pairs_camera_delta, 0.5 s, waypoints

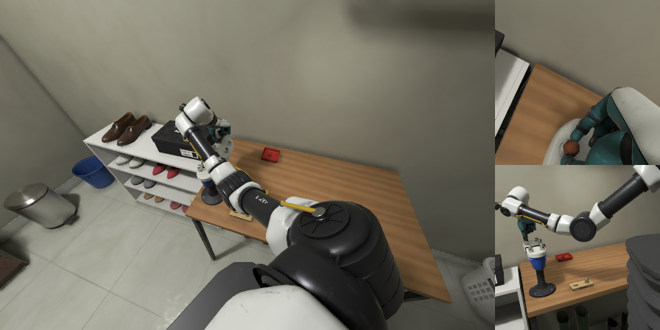R -133 -124 781, -2 69 72, 51 -62 60, 8, tips 15 30 124, 16 63 126, 7 43 74, -10 40 66, -21 39 59. Base. Head -47 45. Camera 687, 1 -70 -72

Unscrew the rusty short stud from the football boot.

position x=+1 y=+1 z=+0 rotation rx=-0.1 ry=+1.7 rz=+1.2 grip=-8 thumb thumb_x=+1 thumb_y=+14 thumb_z=-4 index index_x=+2 index_y=-16 index_z=-4 middle middle_x=+0 middle_y=+0 middle_z=-3 ring ring_x=+0 ring_y=+0 ring_z=-3 little little_x=+1 little_y=+0 little_z=-3 | base forward=+0 left=+0 turn_left=+0.0 | head pan=+0.1 tilt=+0.0
